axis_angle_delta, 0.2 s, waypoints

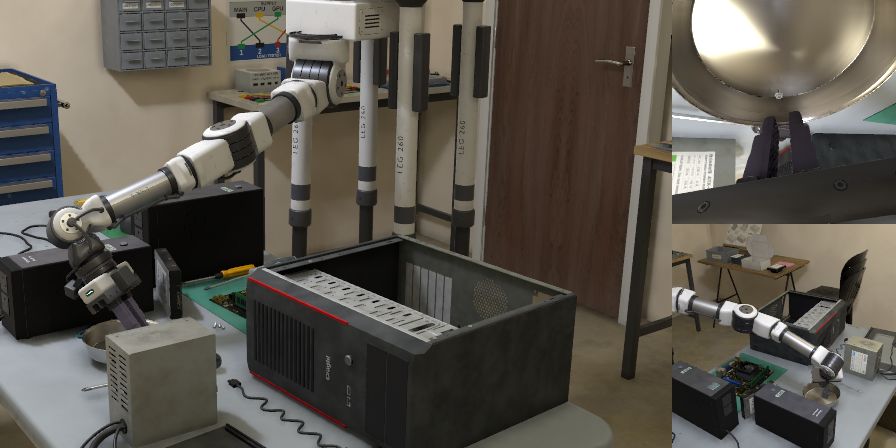R 881 134 58, -22 57 -79, -93 -36 -1, 12. Base. Camera 1935 1401 731, -75 -60 -28, -63 78 1

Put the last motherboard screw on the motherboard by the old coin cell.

position: 0.0 0.1 -0.6; rotation: -0.34 0.04 -0.94 0.1
